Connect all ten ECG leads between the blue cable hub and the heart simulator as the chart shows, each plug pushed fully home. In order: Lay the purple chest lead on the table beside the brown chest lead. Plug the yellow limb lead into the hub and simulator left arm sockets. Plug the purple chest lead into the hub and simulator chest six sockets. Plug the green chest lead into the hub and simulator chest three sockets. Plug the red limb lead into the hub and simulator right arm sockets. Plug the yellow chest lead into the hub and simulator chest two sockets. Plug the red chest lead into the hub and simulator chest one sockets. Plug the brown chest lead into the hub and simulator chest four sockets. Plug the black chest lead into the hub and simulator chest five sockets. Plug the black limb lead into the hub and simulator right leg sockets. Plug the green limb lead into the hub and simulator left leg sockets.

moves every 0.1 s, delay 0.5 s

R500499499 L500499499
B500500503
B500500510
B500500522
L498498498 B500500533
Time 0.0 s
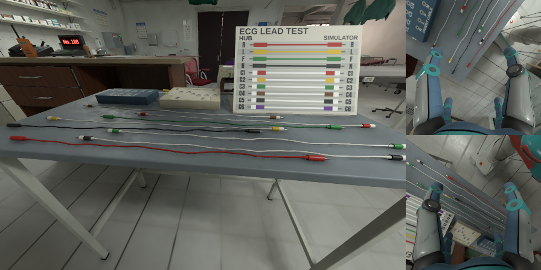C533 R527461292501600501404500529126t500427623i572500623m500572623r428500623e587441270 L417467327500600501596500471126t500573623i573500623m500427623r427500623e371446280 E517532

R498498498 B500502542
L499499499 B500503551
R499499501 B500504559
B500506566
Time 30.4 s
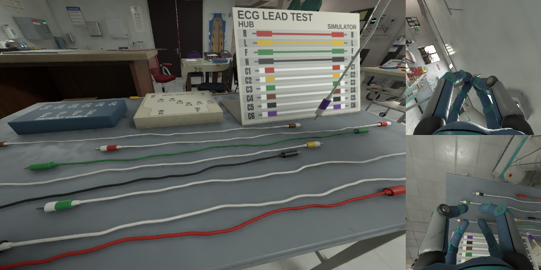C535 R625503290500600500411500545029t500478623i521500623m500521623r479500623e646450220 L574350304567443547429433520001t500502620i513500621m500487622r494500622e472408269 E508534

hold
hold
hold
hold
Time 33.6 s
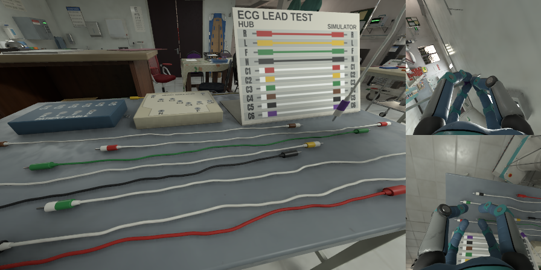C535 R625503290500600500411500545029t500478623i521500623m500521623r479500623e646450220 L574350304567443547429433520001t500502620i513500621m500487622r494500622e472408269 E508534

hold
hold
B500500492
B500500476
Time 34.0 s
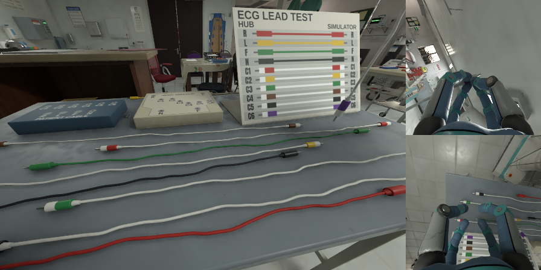C535 R625503290500600500411500545029t500478623i521500623m500521623r479500623e646450220 L574350304567443547429433520001t500502620i513500621m500487622r494500622e472408269 E508534

R500498498 B500500457
R501498497 L501498495 B500499448
B500497452
R500499500 L500499501 B500496462
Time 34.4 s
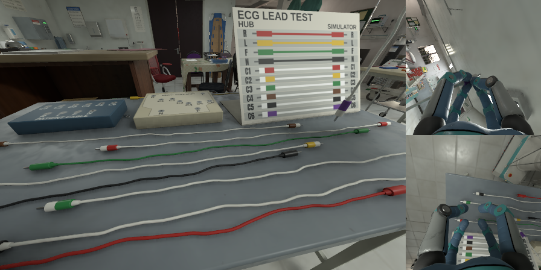C535 R625503290500600500411500545029t500478623i521500623m500521623r479500623e646450220 L574350304567443547429433520001t500502620i513500621m500487622r494500622e472408269 E508534

B501495480
R499498500
R499498501 L499498500
hold
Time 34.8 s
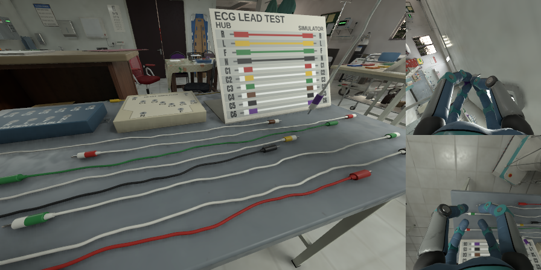C535 R625503290500600500411500545029t500478623i521500623m500521623r479500623e646450223 L574350303567443547429433520001t500502620i513500621m500487622r494500622e471408269 E508534

L499498498
hold
hold
hold
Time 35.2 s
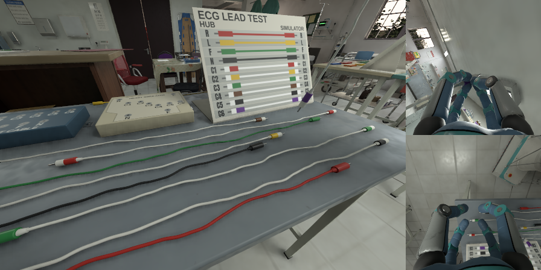C535 R625503290499600500411500545029t500478623i521500623m500521623r479500623e646449220 L574350304567443547429433520001t500502620i513500621m500487622r494500622e472408269 E508534

hold
B500500500
hold
L500498496e499495494
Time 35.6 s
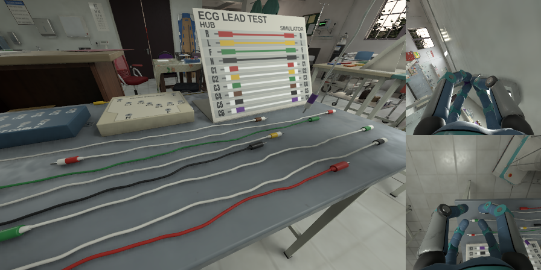C535 R625503290500600500411500545029t500478623i521500623m500521623r479500623e646450220 L574350304567443547429433520001t500502620i513500621m500487622r494500622e472408269 E508534

Le499490488
Le499490486
Le500491487
Le500492486
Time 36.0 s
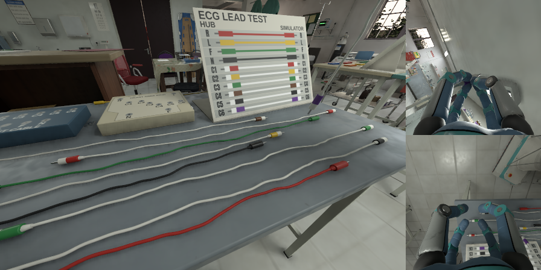C535 R625503290500600500411500545029t500478623i521500623m500521623r479500623e646449220 L574350304567443547429433520001t500502620i513500621m500487622r494500622e472408269 E508534

L500498499e501493488
L501500502499501500500e502498494
L502502506
L503506511498501501500
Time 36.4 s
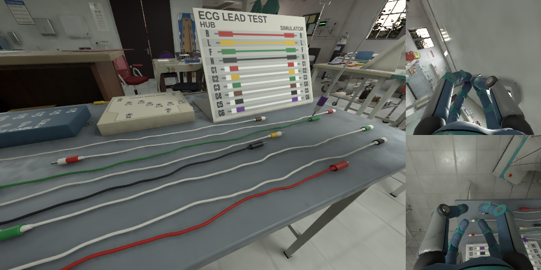C535 R625503290500600500411500545029t500478623i521500623m500521623r479500623e646450220 L574350304567443547429433520001t500502620i513500621m500487622r494500622e471405265 E508534

L505507514497502501500
L505507514497503501500
L505507514497503501500
L504508513498502500500
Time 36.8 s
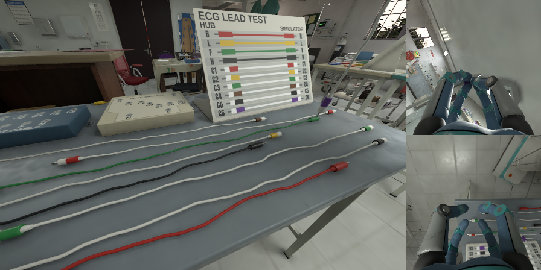C535 R625503290500600500411500545029t500478623i521500623m500521623r479500623e646449220 L574350305567443547429433521001t500502620i513500621m500487622r494500622e472403261 E508534

L503509511498502500500
L502507507498502500500
L501506503
L500504500499501500500
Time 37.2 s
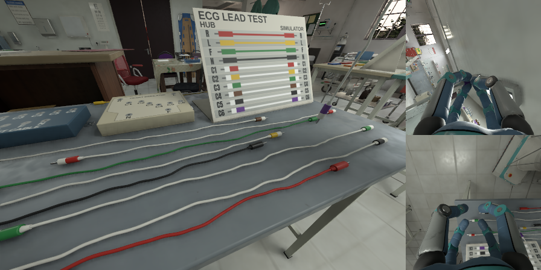C535 R625503290500600500411500545029t500478623i521500623m500521623r479500623e646450220 L576354311570446547431433526001t500502620i513500621m500487622r494500622e474406264 E508534

L500502499
hold
L500499499
hold
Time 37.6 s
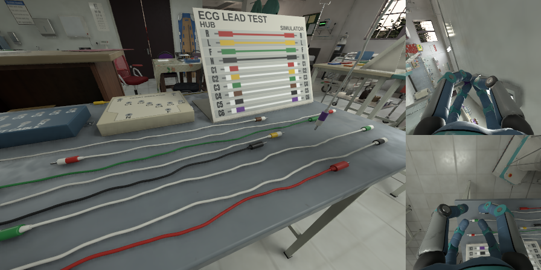C535 R625503290500600500411500545029t500478623i521500623m500521623r479500623e646450220 L578358315571447546431434530001t500502620i513500621m500487622r494500622e475410267 E508534

hold
hold
hold
hold
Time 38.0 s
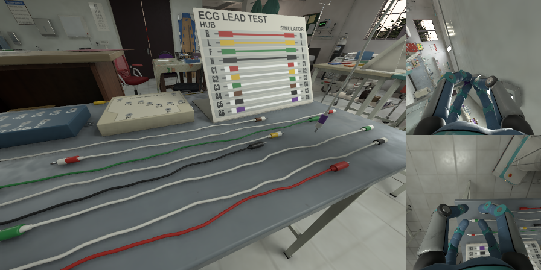C535 R625503290500600500411500545029t500478623i521500623m500521623r479500623e646450220 L578359315572448546432434531001t500502620i513500621m500487622r494500622e475410268 E508534

L499498498
hold
hold
hold
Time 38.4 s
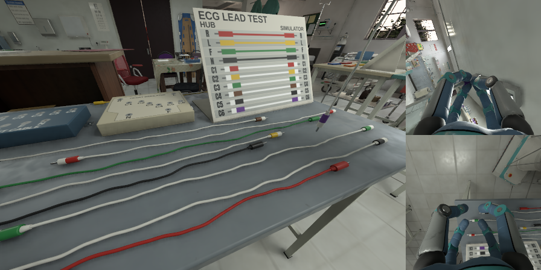C535 R625503290500600500411500545029t500478623i521500623m500521623r479500623e646450220 L578360315572448546432434531001t500502620i513500621m500487622r494500622e475410268 E508534

hold
hold
hold
hold
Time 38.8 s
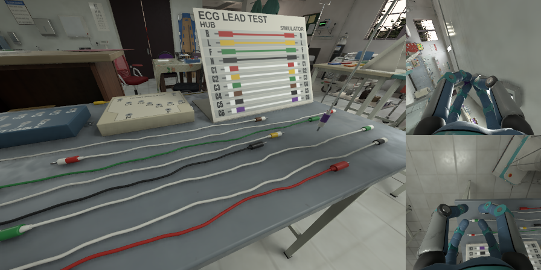C535 R625503290500600500411500545029t500478623i521500623m500521623r479500623e646450220 L578360315572448546432434531001t500502620i513500621m500487622r494500622e474410269 E508534

hold
hold
hold
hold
